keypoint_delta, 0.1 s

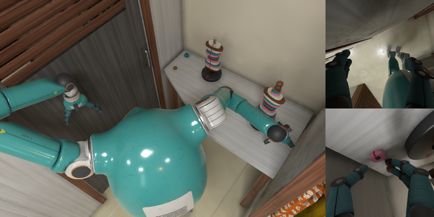R 492 1071 528, 49 80 35, -40 -16 90, 53, tips 0 -36 146, 12 34 146, -12 34 146. L -443 835 555, -9 99 3, 93 8 35, 126, tips 0 75 145, 12 -74 147, -12 -74 147. Base. Camera 1113, -9 82 56, 99 10 0

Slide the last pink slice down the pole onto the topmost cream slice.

R501516501498499504501501495t500503500i500497500m500497500 L500501500500499500500499500 B500500500
